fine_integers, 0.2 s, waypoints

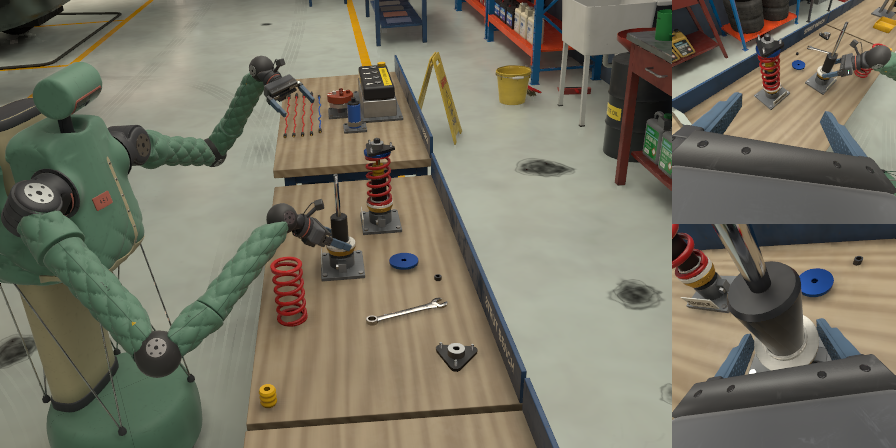R 833 112 834, 63 53 -57, 64 -77 0, 87. L 587 526 1111, 74 -45 -50, -59 -79 -16, 110. Base. Camera 1389 -1641 1825, -27 85 -45, 96 27 -7
83335,11171,83373,-23805,-8635,-12546,8681,58661,52614,111081,24033,-9233,14712,11000,0,0,0

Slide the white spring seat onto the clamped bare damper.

83380,11150,83321,-23822,-8632,-12537,10281,58691,52607,111082,24040,-9242,14712,11000,4,-5,-4
